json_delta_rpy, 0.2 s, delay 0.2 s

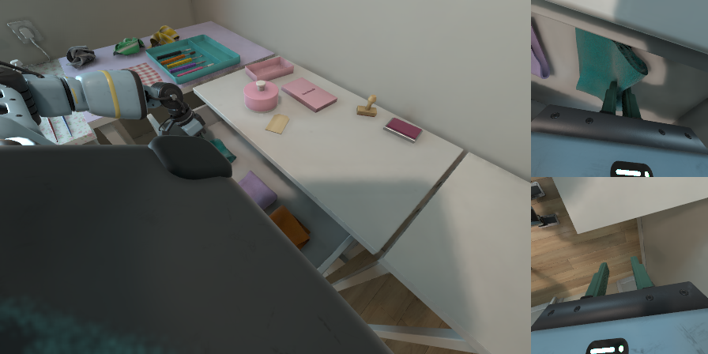R 496 -302 946, 19 0 -98, 98 -2 19, 40. L 346 585 715, 22 -23 -95, 0 97 -23, 11. Base. Head 50 54. Camera 184 56 1226, 38 45 -81, 77 -64 0

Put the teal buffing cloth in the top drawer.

{"left": {"position": {"x": -0.8, "y": 0.5, "z": -5.2}, "grip": 0.05}}
